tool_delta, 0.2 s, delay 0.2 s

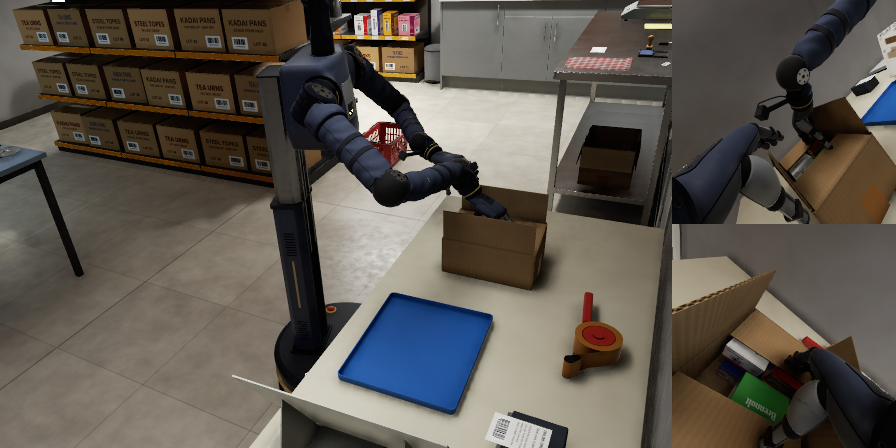R 388 894 1449, 0 100 0, 88 0 -48, 96, tips 15 -13 123, 21 105 124, 3 108 125, -13 107 122, -28 103 103. L 320 818 1620, 34 79 -51, -45 61 65, 96, tips 15 12 123, 21 -106 124, 4 -106 125, -13 -107 122, -28 -104 102. Base. Camera 1786, -4 49 87, 100 9 0

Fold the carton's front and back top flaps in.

R499501503500500500500t499504500i500500500m501499501r500500500l500502499 L401464525505533539500t500500500i500500500m500500500r500500500l499500500 B500500500
